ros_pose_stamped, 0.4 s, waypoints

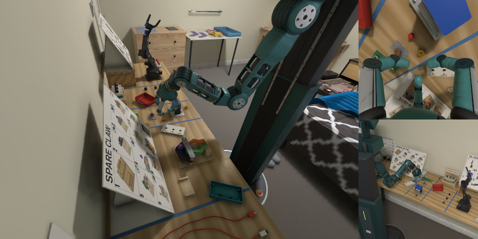R 451 -245 64, 15 -10 -98, -15 98 -12, 39, tips 0 -28 136, 24 14 136, -24 14 136. Base. Camera 736 353 565, -42 -65 -64, -86 51 5
pose: {position: {x: 0.4508, y: -0.2446, z: 0.0641}, orientation: {x: -0.079, y: 0.993, z: -0.056, w: 0.072}}
gripper: {position: 0.0393}
thumb: {thumb_x: 0.0000, thumb_y: -0.0283, thumb_z: 0.1362}
index: {index_x: 0.0240, index_y: 0.0138, index_z: 0.1361}
middle: {middle_x: -0.0242, middle_y: 0.0140, middle_z: 0.1363}
base: {forward: 0.0000, left: 0.0000, turn_left: 0.000}

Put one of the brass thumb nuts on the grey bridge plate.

pose: {position: {x: 0.4483, y: -0.2512, z: 0.0420}, orientation: {x: -0.073, y: 0.997, z: 0.000, w: -0.001}}
gripper: {position: 0.0397}
index: {index_x: 0.0245, index_y: 0.0138, index_z: 0.1360}
middle: {middle_x: -0.0244, middle_y: 0.0146, middle_z: 0.1363}
